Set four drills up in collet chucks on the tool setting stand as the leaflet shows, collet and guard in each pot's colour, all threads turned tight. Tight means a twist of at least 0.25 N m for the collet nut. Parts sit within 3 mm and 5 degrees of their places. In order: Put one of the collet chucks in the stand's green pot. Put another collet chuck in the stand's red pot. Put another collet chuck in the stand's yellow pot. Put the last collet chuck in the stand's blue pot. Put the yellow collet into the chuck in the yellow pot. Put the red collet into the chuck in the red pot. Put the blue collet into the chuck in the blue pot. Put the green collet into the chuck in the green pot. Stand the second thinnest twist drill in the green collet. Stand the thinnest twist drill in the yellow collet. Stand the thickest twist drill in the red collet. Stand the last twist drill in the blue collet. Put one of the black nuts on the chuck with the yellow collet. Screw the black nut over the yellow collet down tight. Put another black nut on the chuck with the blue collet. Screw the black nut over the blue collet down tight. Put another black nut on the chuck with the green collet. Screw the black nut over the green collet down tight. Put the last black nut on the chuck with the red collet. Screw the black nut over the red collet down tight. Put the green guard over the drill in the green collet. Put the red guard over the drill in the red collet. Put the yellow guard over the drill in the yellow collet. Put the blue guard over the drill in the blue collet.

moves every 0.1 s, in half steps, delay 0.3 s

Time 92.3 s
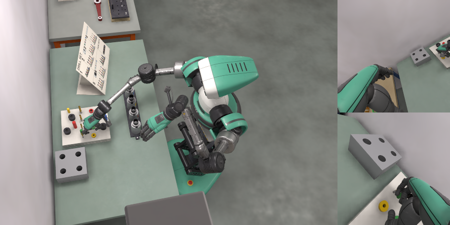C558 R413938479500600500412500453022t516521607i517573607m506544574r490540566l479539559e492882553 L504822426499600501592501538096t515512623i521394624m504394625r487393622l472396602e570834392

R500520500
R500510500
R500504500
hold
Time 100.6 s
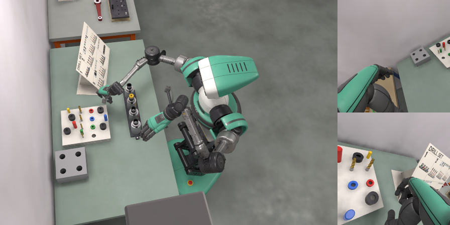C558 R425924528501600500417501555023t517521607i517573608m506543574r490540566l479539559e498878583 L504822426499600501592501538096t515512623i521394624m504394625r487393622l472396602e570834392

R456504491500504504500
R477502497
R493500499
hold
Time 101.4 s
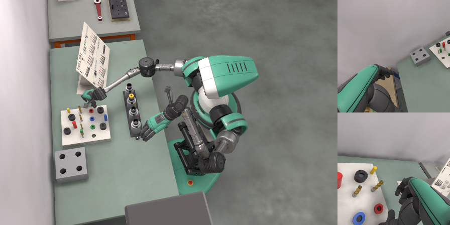C558 R404927523500600500420500560023t517521607i517573608m506543574r490540566l479539559e492878562 L504822426499600501592501538096t515512623i521394624m504394625r487393622l472396602e570834392

R502544499
R500556500
R500560500
R500556500
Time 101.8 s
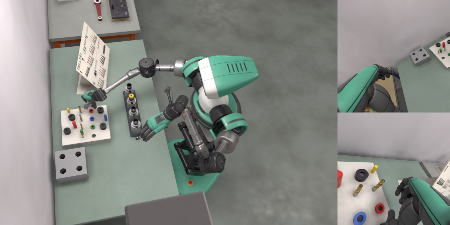C558 R404931523500600500420500560023t517521607i517573608m506543574r490540566l479539559e492879562 L504822426499600501592501538096t515512623i521394624m504394625r487393622l472396602e570834392

R502546499
R500534500
R501526502
R500518500
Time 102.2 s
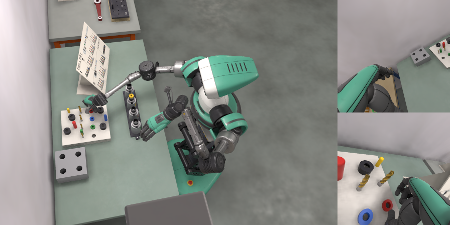C558 R404943523500600500420500560023t517521607i517573608m506543574r490540566l479539559e493883559 L504822426499600501592501538096t515512623i521394624m504394625r487393622l472396602e570834392

R500510500
hold
hold
Rt500503500i500497500
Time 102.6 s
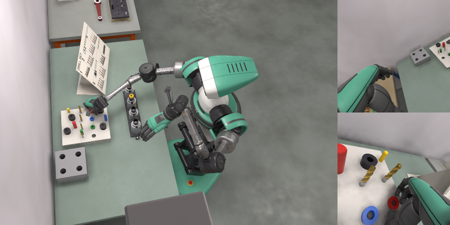C558 R404949523500600500420500560023t517521607i517573608m506543574r490540566l479539559e493886558 L504822426499600501592501538096t515512623i521394624m504394625r487393622l472396602e570834392

Rt500505500i500495500
hold
Ri501495501
Rt501502500i501496500
Rt500499500i500495500
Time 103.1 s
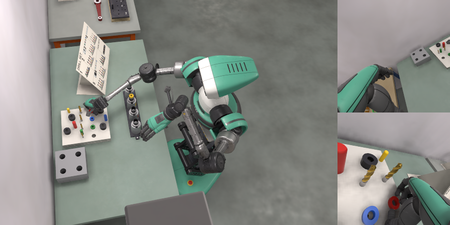C558 R404950523499600500420499560019t517523606i517570607m506543574r490540566l479539559e493886557 L504822426499600501592501538096t515512623i521394624m504394625r487393622l472396602e570834392

Rt500499499i500499499r500500499
Rt500502499i500497499m500500498r500500498l500501498
Rt501506498i501496498m500500497r500500497l501500497
Ri501495498m500500497r500500497l501501497
Rt500507498i501493498m500500497r500500497l501501497
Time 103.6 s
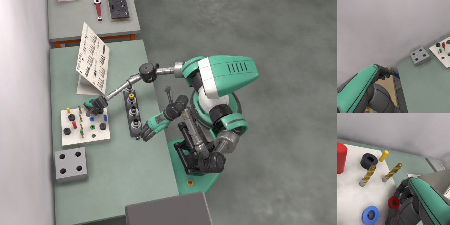C558 R404950523500600500420500560016t517524606i517566607m506543574r490540566l479539559e493886557 L504822426499600501592501538096t515512623i521394624m504394625r487393622l472396602e570834392

Rm500500497r500500497
Rm500500497r500500497l500500498
Rm500500497r500500497l500500498
hold
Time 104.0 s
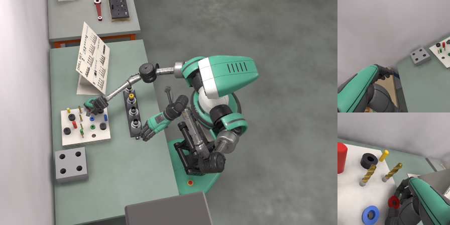C558 R404950523499600500420500560014t517526606i517566607m506544570r490541562l479540555e493886557 L504822426499600501592501538096t515512623i521394624m504394625r487393622l472396602e570834392

R500498500m500500497r500501497l500501498
R500484500
R500468500i501492497m500500497l500501498
R500458500m500501498r499501498
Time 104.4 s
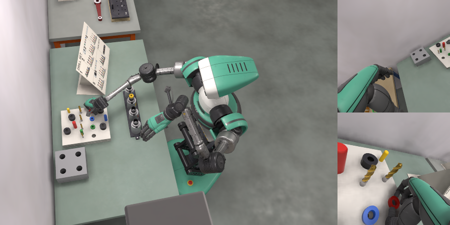C558 R404950522499600500420499560014t517527606i517566608m506544567r490540559l479540553e493886557 L504822426499600501592501538096t515512623i521394624m504394625r487393622l472396602e570834392

R503452501500498500500
R514440501499494498500
R529430498499488498500
R551428497500486500500
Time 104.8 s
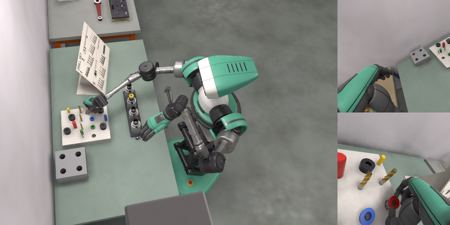C558 R404943523499600500420499560014t517527606i517566608m506544564r490542556l478541551e493884559 L504822426499600501592501538096t515512623i521394624m504394625r487393622l472396602e570834392

R572436494500484500500
R587446492499484498500
R595456493501484497500
R599466492501484497500
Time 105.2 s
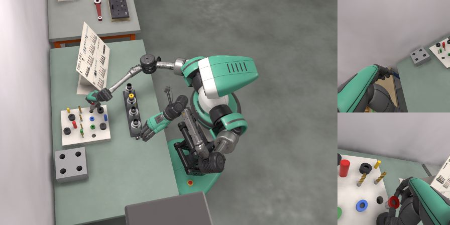C558 R412929522499600500415499553014t517527606i517566608m506545563r490542556l478541551e493879570 L504822426499600501592500538096t515512623i521394624m504394625r487393622l472396602e570834392

R601474491499484498500
R601478491499484498500
R603480490501482497500
R603482490501482497500
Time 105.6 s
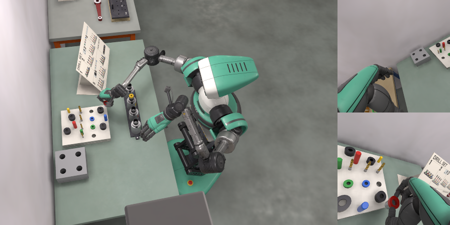C558 R433920521499600500409499542014t517527606i517566608m506545563r490542556l478541551e498876584 L504822426499600501592500538096t515512623i521394624m504394625r487393622l472396602e570834392

R603486490501484497500
R595490493501486497500
R583494492501488497500
R563502494499490498500
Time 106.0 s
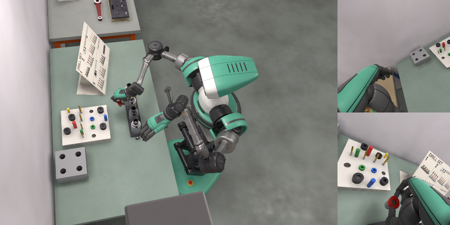C558 R455916519499600500405499530014t517527606i517566608m506545563r490542556l478541551e503874593 L504822426499600501592500538096t515512623i521394624m504394625r487393622l472396602e570834392

R542508497499492498500
R521506497
R506502499
hold
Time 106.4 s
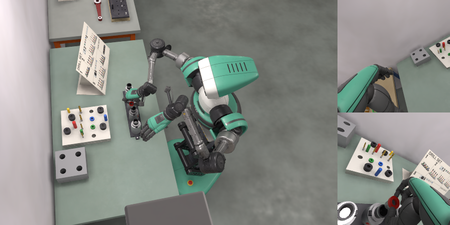C558 R471915518499600500402499522014t517527606i517566608m506545563r490542556l478541551e507873597 L504822426499600501592501538096t515512623i521394624m504394625r487393622l472396602e570834392

hold
R500508500
R502516499
R502520499
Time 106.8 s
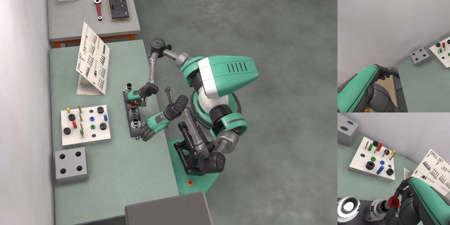C558 R473916518500600500402500520014t517527606i517566608m506545563r490542556l478541551e507874598 L504822426499600501592501538096t515512623i521394624m504394625r487393622l472396602e570834392

R500518500
R500518500
R500518500
R501520502
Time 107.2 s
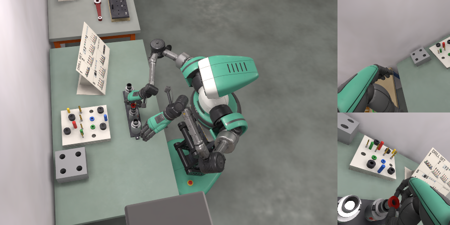C558 R473919517500600500402500521014t517527606i517566608m506545563r490542556l478541551e507874598 L504822426499600501592501538096t515512623i521394624m504394625r487393622l472396602e570834392

R501520502
R500518500
R502514499
hold
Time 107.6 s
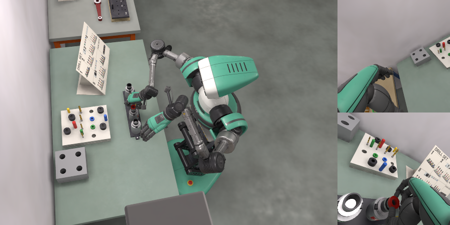C558 R473924518500600500402500520014t517527606i517566608m506545563r490542556l478541551e508876598 L504822426499600501592501538096t515512623i521394624m504394625r487393622l472396602e570834392

R500504500
hold
hold
Rt500504498i501493497m500500499r500501500
Rt500501499i500498499m500500499
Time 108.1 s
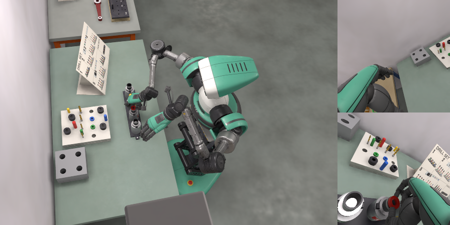C558 R473926518499600500402499521014t517527606i517566608m506545563r490542556l478541551e508877598 L504822426499600501592501538096t515512623i521394624m504394625r487393622l472396602e570834392

Rt500499500i500501500m500500501r500499500
Rt500498500m500500501r500499500
Rt500497500i500502500
Rt500497500i500503500
R501502502502500499500t499495501i499505500m500500501r500500501l500499501
Rt499495501m500499505r500499502l501498503
Rt500498500m500499507r500499506l500499505
Rm500499507r500499504l500499504
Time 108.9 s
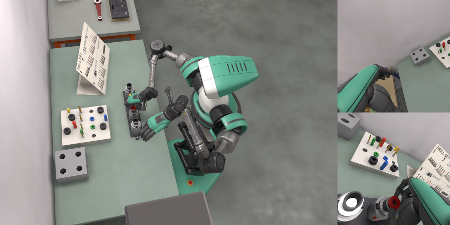C558 R473926518500600500402500520019t517524606i517569607m506545564r490541556l478541551e508877598 L504822426499600501592501538096t515512623i521394624m504394625r487393622l472396602e570834392

R502496499m500500505r500500503
R500478500m500500504r500500502l500500502
R495458498r500500502l501500502
R472456495r500500502
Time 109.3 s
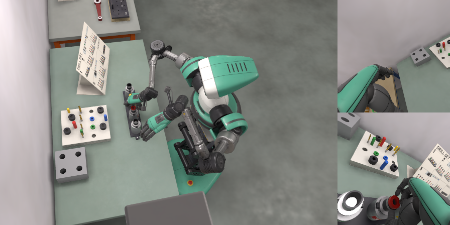C558 R473927518500600500402500520022t517521606i517572608m506543571r490540561l478539556e508877598 L504822426499600501592501538096t515512623i521394624m504394625r487393622l472396602e570834392

R445464492500502500500r500500502l501500502
R418480489500504500500r500500502
R403498486500504500500r500500502l500500502
R395510485500504500500l500500501
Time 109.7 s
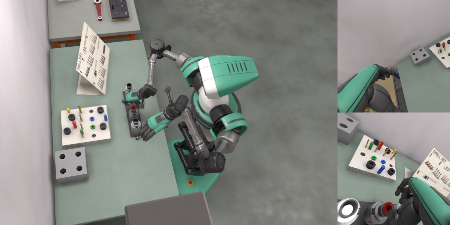C558 R469919517500600500402500521022t517521606i517572608m506543574r490540564l479539558e507875597 L504822426499600501592501538096t515512623i521394624m504394625r487393622l472396602e570834392

R396516487500504500500
R398520486499504503500
R398522486499504503500
R398524486499504503500
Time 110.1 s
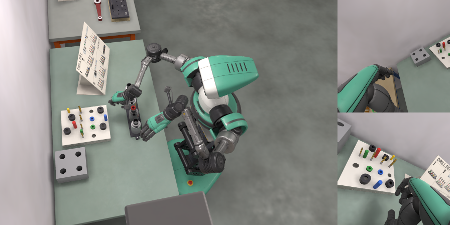C558 R448919514501600500403501524022t517521606i517572608m506543574r490540566l479539560e502876590 L504822426499600501592501538096t515512623i521394624m504394625r487393622l472396602e570834392

R398524486499504503500
R406522488
R418520489499502503500
R436516492
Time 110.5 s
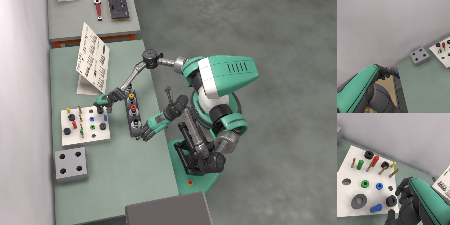C558 R425924511501600500404501527022t517521606i517572608m506543574r490540566l479539560e496878578 L504822426499600501592501538096t515512623i521394624m504394625r487393622l472396602e570834392

R456510495500502504500
R478506498
hold
R500500500
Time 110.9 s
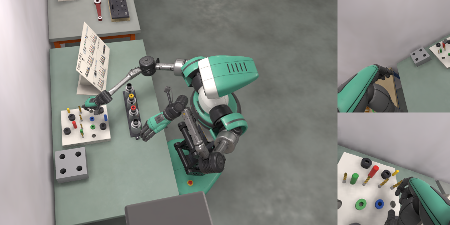C558 R409927508501600500404501528022t517521606i517572608m506543574r490540566l479539560e492878565 L504822426499600501592501538096t515512623i521394624m504394625r487393622l472396602e570834392

hold
R500502500
R500512500
R500526500
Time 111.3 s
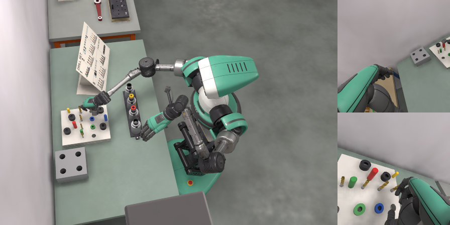C558 R407928508500600500404500529022t517521606i517572608m506543574r490540566l479539560e492878563 L504822426499600501592501538096t515512623i521394624m504394625r487393622l472396602e570834392

R500544500
R500556500
R500558500
R501556502
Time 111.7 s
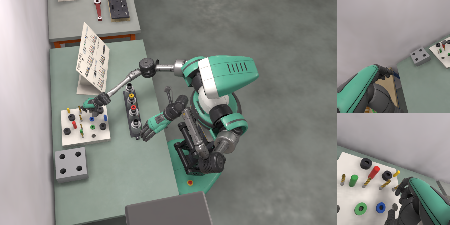C558 R407932508500600500404500528022t517521606i517572608m506543574r490540566l479539560e492879562 L504822426499600501592501538096t515512623i521394624m504394625r487393622l472396602e570834392

R501544502
R502532499500500500500
R500522500
R500520500
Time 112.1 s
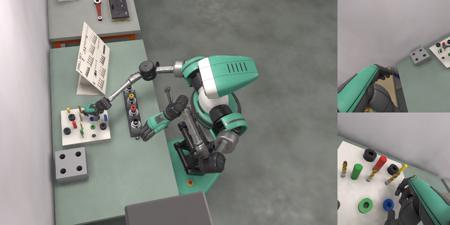C558 R407945508500600500404500529022t517521606i517572608m506543574r490540566l479539560e493884560 L504822426499600501592501538096t515512623i521394624m504394625r487393622l472396602e570834392

hold
hold
Rt500503500i500498500
Rt500505500i500495500
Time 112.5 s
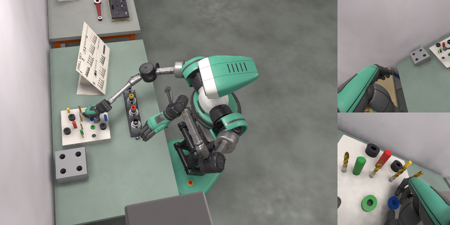C558 R407950508500600500404500529022t517521606i517572607m506543574r490540566l479539560e493886559 L504822426499600501592501538096t515512623i521394624m504394625r487393622l472396602e570834392

hold
Ri500496500
Rt500497500i501496500
Rt500497500i500500501
Rt500501499i500498499m500500499l500500499
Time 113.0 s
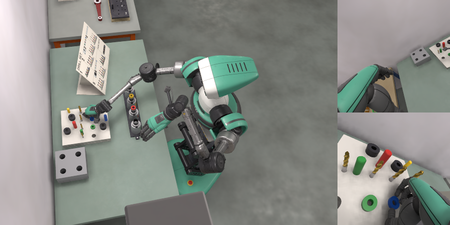C558 R407950508500600500404500529017t517525606i517568607m506543574r490540566l479539560e493886559 L504822426499600501592501538096t515512623i521394624m504394625r487393622l472396602e570834392

Rt500505499i500496499m500500497r500500497l500500497
Rt501507498i501494497l501500497
Ri501495498m500500497r500500497
Rt501507499i501493498m500500497r500500497l501501498
R500500500m500500497l501501498
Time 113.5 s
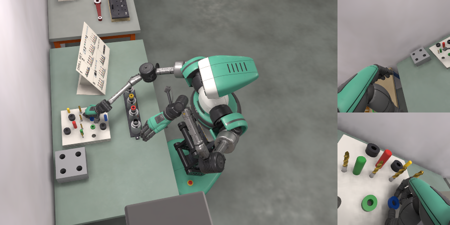C558 R407950508500600500404500529016t517524606i517566607m506543573r490540565l478539559e493886559 L504822426499600501592501538096t515512623i521394624m504394625r487393622l472396602e570834392

Rm500500497r500500497l500500498
Rm500500497r500500497l500500498
hold
R500498500t500506497m500500497r500501497l500501498
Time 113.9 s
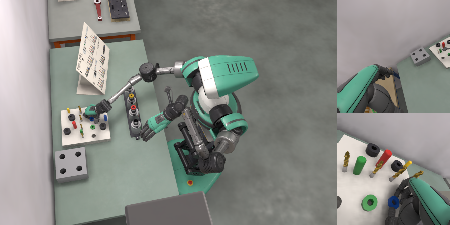C558 R407949508500600500404500529014t517526606i517566607m506543569r490540561l479540555e493886559 L504822426499600501592501538096t515512623i521394624m504394625r487393622l472396602e570834392

R500486500
R500470500
R500458500t500505498m500501498r500501499l500501499
R502452503500502500500
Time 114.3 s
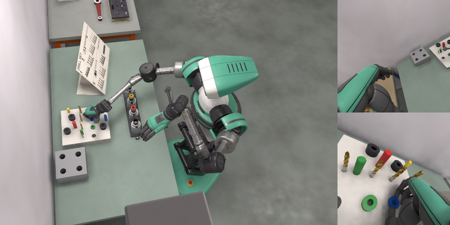C558 R407949508500600500404500529014t517526607i517566608m506543566r490540558l479540553e493886559 L504822426499600501592501538096t515512623i521394624m504394625r487393622l472396602e570834392

R509442508500504500500
R519434517500508500500m500501499r499501499
R535432533500510500500
R553438548500512500500
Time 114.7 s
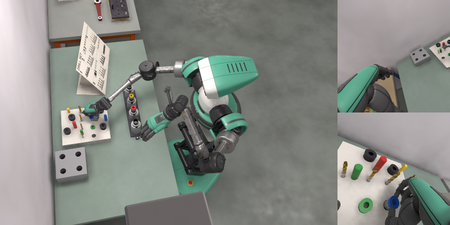C558 R407942508500600500404500529014t517527607i517566608m506544563r490542557l478541552e493883561 L504822426499600501592501538096t515512623i521394624m504394625r487393622l472396602e570834392

R563448559499512498500
R568458563501512497500
R570466566501512497500
R572472567501512497500
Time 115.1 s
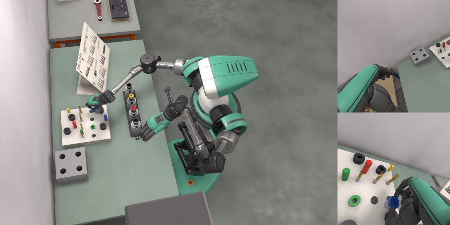C558 R414928515499600500407499536014t517527607i517566608m506545562r490542556l478542551e494878572 L504822426499600501592500538096t515512623i521394624m504394625r487393622l472396602e570834392

R572478567501512497500
R572482567501512497500
R573484569499512498500
R576484570499512498500
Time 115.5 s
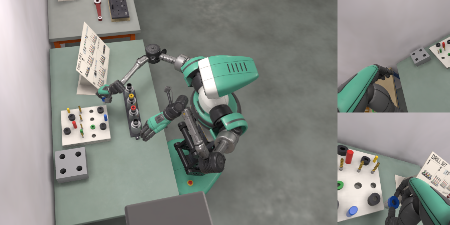C558 R429920529499600500410499544014t517527607i517566608m506545562r490542556l478542551e501875589 L504822426499600501592500538096t515512623i521394624m504394625r487393622l472396602e570834392

R576486570501512497500
R572486567502510499500
R567490561501510497500
R558496554501510497500
